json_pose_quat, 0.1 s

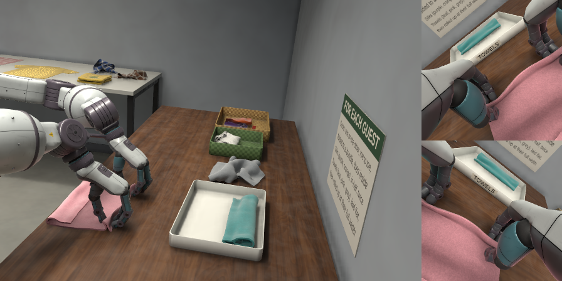R 868 -15 820, -3 -1 -100, 100 5 -3, 17, tips 22 40 151, 30 75 153, 6 79 154. L 864 164 820, -3 0 -100, -99 10 3, 15, tips 22 -41 152, 30 -76 153, 6 -77 154. Base. Camera 1219 -923 1402, -10 94 -33, 99 13 9
{"right": {"position": [0.868, -0.015, 0.820], "rotation": [0.008, -0.690, -0.724, 0.013], "gripper": 0.017, "thumb": [0.022, 0.040, 0.151], "index": [0.030, 0.075, 0.153], "middle": [0.006, 0.079, 0.154]}, "left": {"position": [0.864, 0.164, 0.820], "rotation": [0.012, 0.672, -0.740, -0.012], "gripper": 0.015, "thumb": [0.022, -0.041, 0.152], "index": [0.030, -0.076, 0.153], "middle": [0.006, -0.077, 0.154]}, "base": [0.000, 0.000, 0.000]}

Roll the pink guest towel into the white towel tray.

{"right": {"gripper": 0.008, "thumb": [0.023, 0.047, 0.150], "index": [0.030, 0.071, 0.152], "middle": [0.006, 0.076, 0.153]}, "left": {"position": [0.865, 0.164, 0.819], "rotation": [0.011, 0.672, -0.740, -0.010], "gripper": 0.005, "thumb": [0.023, -0.047, 0.150], "index": [0.030, -0.071, 0.152], "middle": [0.006, -0.074, 0.153]}}
